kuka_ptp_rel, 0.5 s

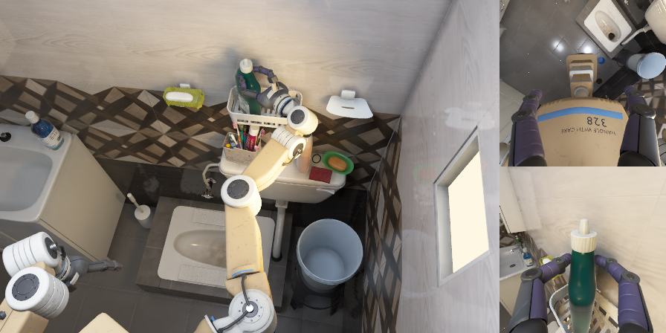R joints 83 24 87 58 -28 -84 30, 582 -667 1413, 99 5 -11, 5 -100 -1, 31, tips 0 -24 145, 0 24 146. L joints 164 -19 -122 69 -50 84 -80, 283 -25 1465, 0 0 -100, 0 -100 0, 126, tips 0 75 146, 0 -74 147. Torso joints 725. Camera -115 -240 2379, 41 -23 -88, -58 -81 -6

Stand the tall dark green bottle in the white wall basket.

R: PTP_REL {A1 0.02, A2 0.04, A3 -0.23, A4 -0.20, A5 0.15, A6 0.18, A7 0.05}
R: GRIP(39.1)
R: SET_thumb({thumb_x 0.0, thumb_y -34.3, thumb_z 13.9})
R: SET_index({index_x 0.0, index_y 46.5, index_z 22.4})
L: PTP_REL {A1 -0.03, A2 -0.04, A3 -0.09, A4 -0.08, A5 0.05, A6 0.04, A7 -0.02}
